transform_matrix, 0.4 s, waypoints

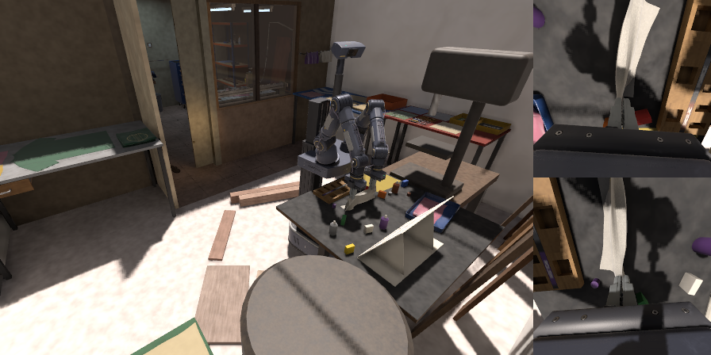R 395 -356 905, 0 0 -100, 99 -13 0, 2. L 417 -187 905, 0 0 -100, -99 12 0, 2. Base. Camera 989 -1538 1759, -64 58 -51, 67 74 0
right matrix: 0.126 0.992 -0.002 0.395 0.992 -0.126 0.000 -0.356 -0.001 -0.002 -1.000 0.905; gripper: 0.002
left matrix: -0.122 -0.993 -0.005 0.417 -0.993 0.122 -0.003 -0.187 0.003 0.004 -1.000 0.905; gripper: 0.002
base: 0.000 0.000 0.000

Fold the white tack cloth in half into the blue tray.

right matrix: 0.126 0.992 0.002 0.452 0.992 -0.126 -0.001 -0.372 -0.001 0.002 -1.000 0.869; gripper: 0.000
left matrix: -0.122 -0.993 -0.001 0.473 -0.993 0.122 -0.004 -0.203 0.004 0.001 -1.000 0.869; gripper: 0.005
